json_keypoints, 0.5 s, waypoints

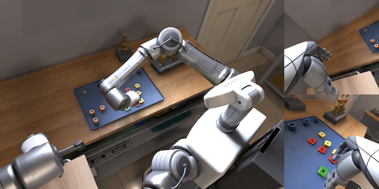R 479 80 52, 16 1 -99, 2 -100 0, 20, tips 16 25 122, 17 76 124, 7 47 80, -11 44 71. L 359 505 324, 0 0 -100, -100 0 0, 104, tips 9 10 133, 25 -112 135, 6 -113 135, -11 -113 131. Camera 33 485 967, 39 -45 -80, -69 -72 6
{"right": {"points": [460.5, 79.1, 170.6, 478.9, 99.9, 52.1, 479.5, 59.9, 52.0], "thumb": [15.5, 25.2, 122.1], "index": [17.1, 75.8, 123.8], "middle": [7.0, 47.0, 80.4], "ring": [-10.7, 43.5, 71.1]}, "left": {"points": [359.7, 505.1, 443.8, 297.6, 505.0, 323.9, 421.3, 505.0, 323.7], "thumb": [8.8, 10.0, 133.1], "index": [24.9, -112.5, 134.8], "middle": [6.5, -112.6, 135.3], "ring": [-11.3, -113.3, 131.3]}}

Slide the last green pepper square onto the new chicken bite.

{"right": {"points": [466.0, 80.6, 123.1, 486.1, 99.4, 4.6, 484.3, 59.6, 4.7], "thumb": [15.9, 25.6, 122.1], "index": [16.9, 75.9, 123.8], "middle": [7.0, 47.0, 80.5]}, "left": {"points": [359.7, 505.0, 443.8, 297.5, 504.8, 324.0, 421.2, 504.9, 323.7]}}
